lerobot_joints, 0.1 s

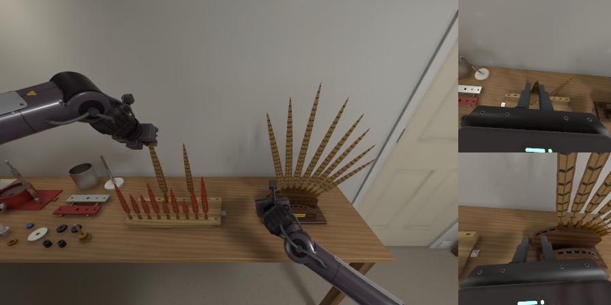R joints 28 37 -50 108 19 -64 -146, 628 -157 137, 86 -10 -50, 0 -98 19, 26. L joints 129 50 -115 93 -60 -6 133, 668 277 368, 71 0 -71, 0 -100 0, 16. Torso joints 697. Base. Head 0 31. Camera 145 2 651, 85 0 -52, 0 -100 0
{"right_j1.pos": 27.6, "right_j2.pos": 37.0, "right_j3.pos": -50.5, "right_j4.pos": 107.7, "right_j5.pos": 18.5, "right_j6.pos": -63.8, "right_j7.pos": -146.0, "right_grip.pos": 24, "left_j1.pos": 129.3, "left_j2.pos": 50.2, "left_j3.pos": -115.3, "left_j4.pos": 93.5, "left_j5.pos": -60.3, "left_j6.pos": -5.5, "left_j7.pos": 132.7, "left_grip.pos": 14, "t1.pos": 697.1, "forward.pos": 0.0, "left.pos": 0.0, "turn_left.pos": 0.0, "pan.pos": 0.0, "tilt.pos": 31.4}

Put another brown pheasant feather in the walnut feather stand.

{"right_j1.pos": 30.2, "right_j2.pos": 35.1, "right_j3.pos": -55.9, "right_j4.pos": 107.5, "right_j5.pos": 23.7, "right_j6.pos": -65.4, "right_j7.pos": -146.2, "right_grip.pos": 24, "left_j1.pos": 128.9, "left_j2.pos": 44.1, "left_j3.pos": -113.9, "left_j4.pos": 95.2, "left_j5.pos": -62.1, "left_j6.pos": -6.9, "left_j7.pos": 140.3, "left_grip.pos": 11, "t1.pos": 697.4, "forward.pos": -0.1, "left.pos": -0.1, "turn_left.pos": 0.0, "pan.pos": -0.1, "tilt.pos": 31.5}
